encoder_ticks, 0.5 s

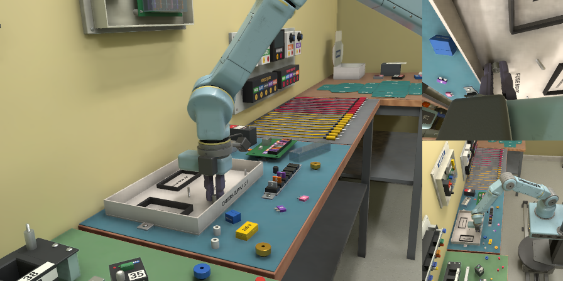R joints -20 51 3 93 -15 42 -76, 581 207 19, 0 0 -100, 100 0 0, 11. Torso joints 521. Base. Camera 230 855 342, 47 -84 -27, -88 -47 -6
1825,2633,2084,3106,1881,2520,1183,11,521,0,0,2048

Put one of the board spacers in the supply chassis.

1825,2640,2083,3106,1883,2512,1187,22,521,0,0,2048
